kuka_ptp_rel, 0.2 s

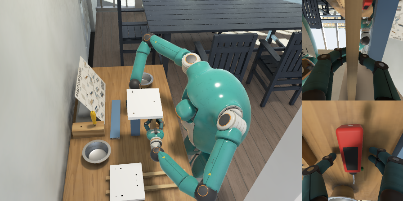R joints 84 80 -109 118 -105 61 -109, 336 -365 25, -7 -16 -98, 98 -18 -4, 80, tips 0 -49 145, 12 47 146, -12 48 146. L joints 53 56 -64 117 -19 32 -13, 312 -37 232, -19 -98 -2, 98 -19 3, 11, tips 0 14 145, 12 -14 146, -12 -13 146. Torso joints 475. Base. Camera 619 884 1283, -22 -70 -68, -96 27 4

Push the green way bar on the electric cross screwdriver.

R: PTP_REL {A1 -0.82, A2 2.34, A3 0.28, A4 0.26, A5 0.19, A6 -2.35, A7 -0.32}
R: GRIP(80.0)
L: GRIP(0.4)
